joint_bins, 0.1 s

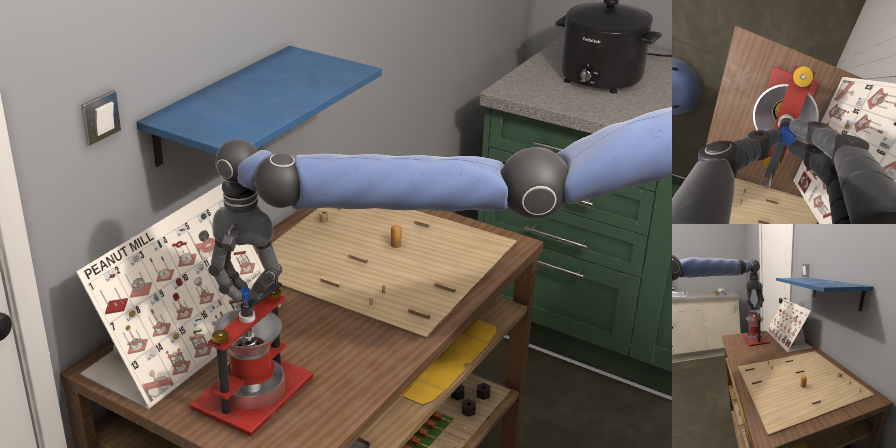R joints 64 -2 -5 32 34 -97 -17, 1101 -226 1050, -1 1 -100, 98 -21 -1, 10, tips 0 -16 176, 15 16 178, -15 17 178. Torso joints 916. Base. Camera 760 1350 2129, 9 -86 -51, -99 -10 -1

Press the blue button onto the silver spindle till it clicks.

128 128 128 128 128 128 128 0 128 128 128 128 128 128 128 128 128 128 128 128 128
